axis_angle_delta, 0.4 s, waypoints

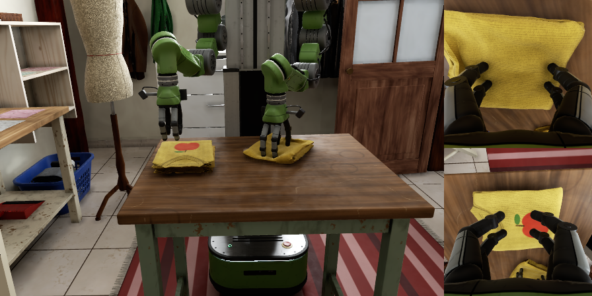R 433 -291 876, 0 0 -100, -100 0 0, 42, tips 18 -29 146, 18 29 147, -18 29 147, -18 -29 146. L 381 37 803, -2 2 -100, 87 -49 -3, 99, tips 19 57 147, 18 -58 147, -18 -57 147, -18 59 147. Base. Camera 1450 -105 1182, -94 -3 -33, -2 100 -3

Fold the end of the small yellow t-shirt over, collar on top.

right position: 0.0 0.0 0.0; rotation: 0.32 0.94 0.07 0.5; gripper: 4.2; thumb: 0.0 0.0 0.0; index: 0.0 0.0 0.0; middle: 0.0 0.1 0.0; ring: 0.0 0.1 0.0
left position: -2.3 -1.6 -0.3; rotation: -0.03 0.05 1.00 10.6; thumb: -0.1 0.0 0.0; index: 0.0 0.0 0.0; middle: 0.0 -0.1 -0.1; ring: 0.0 -0.1 0.1
base: -0.1 0.0 0.0
